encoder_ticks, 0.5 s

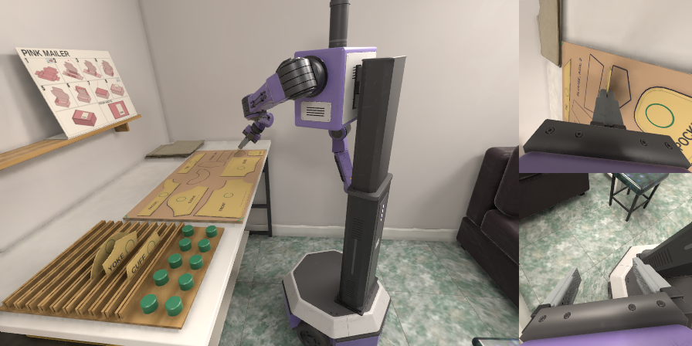R joints 17 6 -5 35 43 -32 -33, -79 -293 466, -65 14 -75, -1 98 19, 94. L joints 68 -14 77 47 -117 -96 -133, 606 -48 857, 61 36 -71, -61 -36 -71, 1. Torso joints 815. Base. Camera -329 927 1286, 58 -70 -41, -79 -62 -7
2247,2113,1990,2445,2532,1681,1672,94,2824,1890,2922,2582,713,954,538,1,815,0,0,2048

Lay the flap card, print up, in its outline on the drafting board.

2246,2113,1990,2444,2532,1680,1672,94,2822,1894,2915,2582,707,974,529,0,815,0,0,2048
